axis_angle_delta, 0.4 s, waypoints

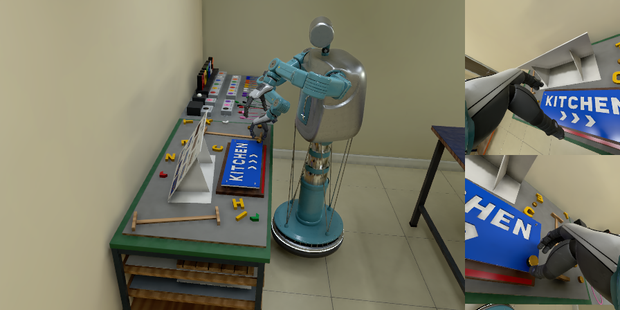R 378 82 919, -1 0 -100, 85 -53 0, 41, tips 15 19 124, 24 74 125, 7 75 125. L 430 247 1136, 0 0 -100, -87 -50 0, 96, tips 15 12 123, 23 -102 125, 6 -105 126. Base. Camera 686 1811 1820, -8 -86 -50, -100 8 2

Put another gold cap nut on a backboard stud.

right position: 0.2 -1.8 1.2; gripper: 4.1; thumb: 0.0 0.0 0.0; index: 0.0 0.0 0.0; middle: 0.0 0.1 0.0
left position: 0.0 0.0 0.0; gripper: 8.4; thumb: 0.0 -1.4 0.1; index: 0.1 0.7 0.0; middle: 0.0 0.8 0.0
base: 0.0 0.0 0.0
